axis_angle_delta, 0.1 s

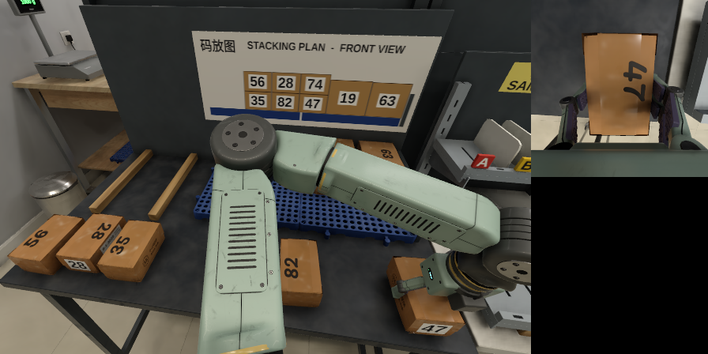R 485 -315 869, 26 -3 -97, -11 -99 0, 82. Base. Head -1 38. Camera 243 -2 1353, 79 -2 -61, -2 -100 0

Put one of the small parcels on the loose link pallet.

position: 0.0 0.0 4.3; gripper: 8.0
base: 0.0 0.0 0.0
head: -0.2 0.0
